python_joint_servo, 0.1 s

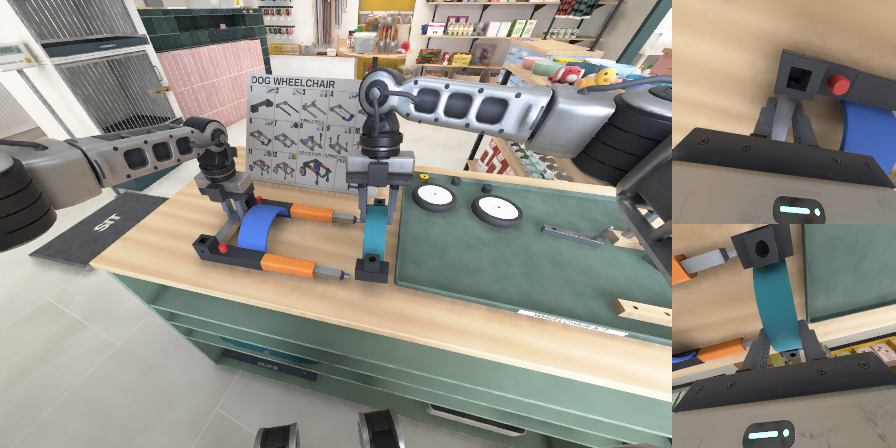R joints 95 30 -92 86 -75 99 77, 446 -129 109, -23 -1 -97, -33 -94 9, 40. L joints 89 21 -101 52 -84 80 11, 592 187 16, 1 0 -100, -32 -95 0, 23. Torso joints 277. Base. Head -7 43. Camera 122 -10 405, 72 -9 -69, -12 -99 0
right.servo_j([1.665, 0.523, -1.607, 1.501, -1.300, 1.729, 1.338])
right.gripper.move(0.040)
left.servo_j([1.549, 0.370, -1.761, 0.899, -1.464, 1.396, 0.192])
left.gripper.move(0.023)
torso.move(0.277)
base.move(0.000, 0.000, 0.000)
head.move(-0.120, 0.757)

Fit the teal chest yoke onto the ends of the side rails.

right.servo_j([1.666, 0.524, -1.607, 1.501, -1.300, 1.730, 1.337])
right.gripper.move(0.029)
left.servo_j([1.543, 0.375, -1.750, 0.888, -1.447, 1.400, 0.174])
left.gripper.move(0.000)
